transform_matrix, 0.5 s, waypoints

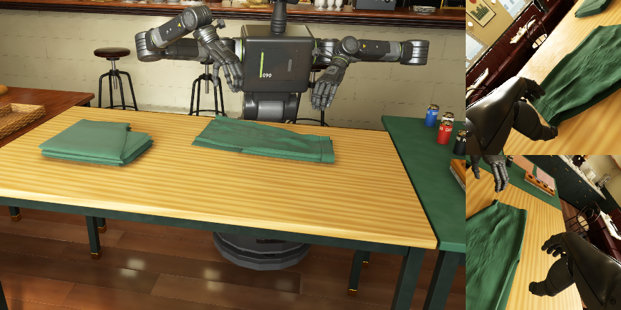R 511 -231 1002, 0 0 -100, 62 79 0, 70, tips 15 4 124, 21 89 125, 4 90 125, -12 89 122, -28 90 109. L 421 103 908, 11 -9 -99, -76 63 -14, 70, tips 15 -5 125, 21 -89 125, 4 -90 126, -13 -90 122, -27 -88 109. Base. Camera 1756 -315 1339, -90 8 -42, 7 100 2
right matrix: -0.787 0.617 -0.005 0.511 0.617 0.787 0.000 -0.231 0.004 -0.003 -1.000 1.002; gripper: 0.070; thumb: 0.015 0.004 0.124; index: 0.021 0.089 0.125; middle: 0.004 0.090 0.125; ring: -0.012 0.089 0.122; little: -0.028 0.090 0.109
left matrix: -0.636 -0.764 0.112 0.421 -0.772 0.630 -0.087 0.103 -0.005 -0.142 -0.990 0.908; gripper: 0.070; thumb: 0.015 -0.005 0.125; index: 0.021 -0.089 0.125; middle: 0.004 -0.090 0.126; ring: -0.013 -0.090 0.122; little: -0.027 -0.088 0.109
base: 0.000 0.000 0.000

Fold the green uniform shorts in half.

right matrix: -0.779 0.627 -0.007 0.510 0.626 0.779 0.009 -0.232 0.011 0.003 -1.000 1.002; middle: 0.004 0.089 0.125; ring: -0.012 0.090 0.122; little: -0.028 0.092 0.109
left matrix: -0.639 -0.762 0.111 0.407 -0.770 0.633 -0.087 0.104 -0.004 -0.141 -0.990 0.908; thumb: 0.015 -0.004 0.125; index: 0.021 -0.088 0.125; ring: -0.012 -0.091 0.122; little: -0.027 -0.091 0.109
base: 0.014 -0.004 0.008
